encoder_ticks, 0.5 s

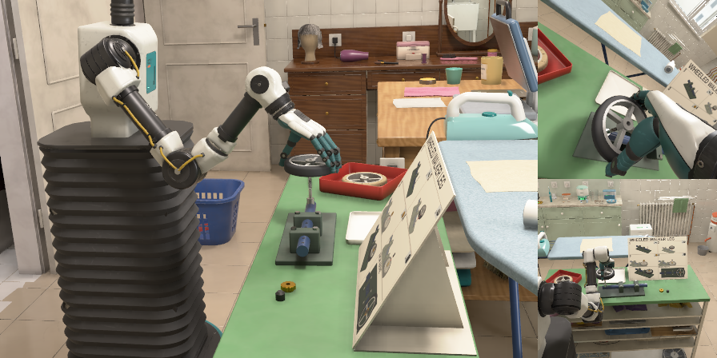R joints 37 9 108 3 -103 9, 557 -289 149, 0 0 -100, 98 -18 0, 96, tips 16 -22 118, 22 113 119, 4 111 124, -12 107 122, -28 103 103. Torso joints 281. Base. Camera 717 -1854 588, -16 95 -29, 99 15 -4
2473,2148,3272,2080,872,2155,96,16,-22,118,22,113,119,4,111,124,-12,107,122,-28,103,103,281,0,0,2048

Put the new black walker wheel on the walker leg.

2434,2140,3276,2068,915,2155,96,12,-7,122,20,91,125,5,91,127,-11,100,123,-28,104,103,281,0,0,2048
